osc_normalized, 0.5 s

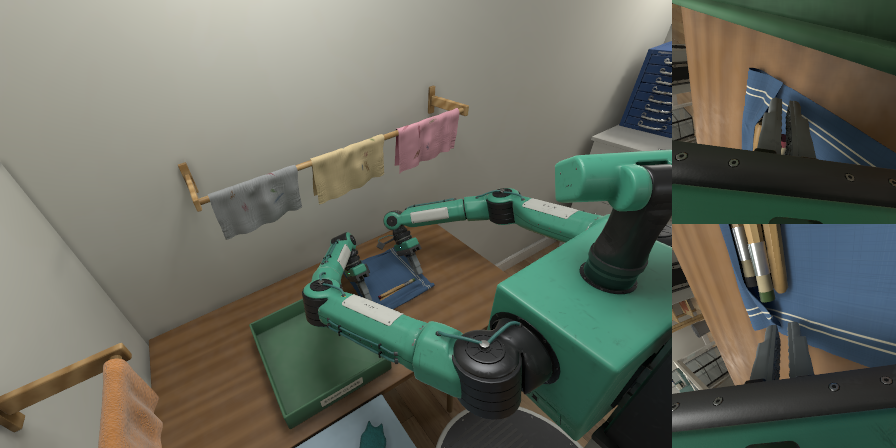R 585 -34 810, -68 2 -74, 74 -1 -68, 9. L 587 188 807, -68 1 -74, 73 -2 -68, 6. Base. Camera -103 559 1730, 74 -32 -60, -48 -87 -13

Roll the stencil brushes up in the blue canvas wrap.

[0.082, 0.001, 0.057, -0.004, -0.107, 0.000, 0.76, 0.089, -0.004, 0.062, -0.004, -0.115, 0.000, 0.72, 0.000, 0.000, 0.000]
